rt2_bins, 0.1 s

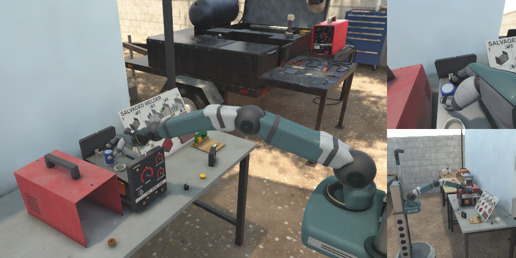R 887 245 185, 40 64 -66, 87 -50 4, 26, tips 18 26 124, 21 66 125, 4 67 125. Base. Camera 16 878 816, 52 -72 -46, -82 -57 -2

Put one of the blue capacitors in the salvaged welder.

0 129 128 135 128 126 128 226 128 128 128 128 128 128 128 128 128 128 128 128
